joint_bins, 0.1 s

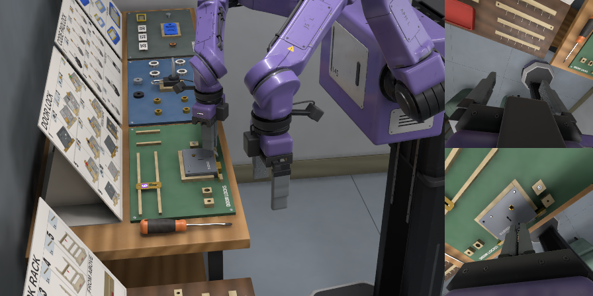R joints 100 39 71 113 -61 -90 -42, 435 -106 57, 0 0 -100, -63 -78 0, 8. L joints 158 -15 -34 106 49 -77 -19, 446 381 243, 0 0 -100, 0 -100 0, 94. Torso joints 748. Base. Camera 818 1435 993, -22 -83 -51, -96 27 -1

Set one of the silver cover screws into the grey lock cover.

127 128 128 128 127 129 128 0 128 128 128 128 128 128 128 255 128 128 128 128
